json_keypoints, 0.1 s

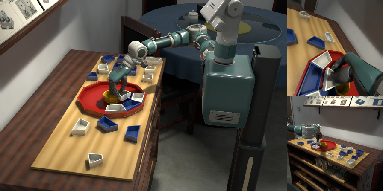R 481 -241 93, -1 -1 -100, 81 59 -2, 0, tips 15 39 124, 23 53 125, 6 53 124, -10 42 56, -22 42 51. Base. Camera 174 1239 944, 11 -86 -49, -99 -14 3
{"arm": {"points": [482.6, -240.2, 212.8, 472.9, -247.3, 93.0, 489.1, -235.6, 92.7], "thumb": [14.6, 39.1, 123.7], "index": [22.6, 52.5, 125.1], "middle": [6.0, 53.2, 124.5], "ring": [-10.0, 41.9, 56.3], "little": [-21.8, 41.6, 50.9]}, "base": [0.0, 0.0, 0.000]}

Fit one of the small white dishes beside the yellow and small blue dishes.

{"arm": {"points": [483.3, -239.2, 211.8, 472.9, -246.4, 92.0, 489.1, -234.8, 91.6], "thumb": [17.1, 57.6, 116.3], "index": [20.9, 43.6, 121.3], "middle": [5.4, 45.4, 120.5], "ring": [-10.5, 41.4, 56.9], "little": [-21.4, 41.6, 50.8]}}
